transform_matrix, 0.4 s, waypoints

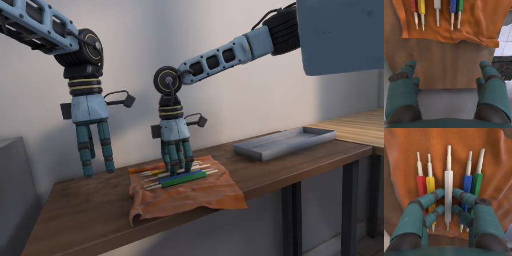R 461 106 16, 0 0 -100, -99 15 0, 12, tips 19 -13 132, 19 15 132, -19 14 131, -19 -14 131. L 464 281 90, 0 0 -100, -99 15 0, 112, tips 19 66 131, 19 -66 131, -19 -66 131, -19 66 131. Base. Camera -17 326 216, 85 -49 -18, -51 -85 -11
right matrix: -0.152 -0.988 0.002 0.461 -0.988 0.152 0.001 0.106 -0.001 -0.002 -1.000 0.016; gripper: 0.012; thumb: 0.019 -0.013 0.132; index: 0.019 0.015 0.132; middle: -0.019 0.014 0.131; ring: -0.019 -0.014 0.131
left matrix: -0.152 -0.988 0.001 0.464 -0.988 0.152 -0.001 0.281 0.000 -0.001 -1.000 0.090; gripper: 0.112; thumb: 0.019 0.066 0.131; index: 0.019 -0.066 0.131; middle: -0.019 -0.066 0.131; ring: -0.019 0.066 0.131
base: 0.000 0.000 0.000

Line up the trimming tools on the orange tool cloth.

right matrix: -0.152 -0.988 0.000 0.456 -0.988 0.152 0.002 0.072 -0.002 0.000 -1.000 0.063; gripper: 0.000; thumb: 0.019 -0.002 0.128; index: 0.019 -0.001 0.126; middle: -0.019 -0.002 0.126; ring: -0.019 0.001 0.126
left matrix: -0.152 -0.988 0.002 0.471 -0.988 0.152 0.000 0.279 0.000 -0.002 -1.000 0.091; thumb: 0.019 0.067 0.132; ring: -0.019 0.065 0.131
base: 0.000 0.000 -0.001
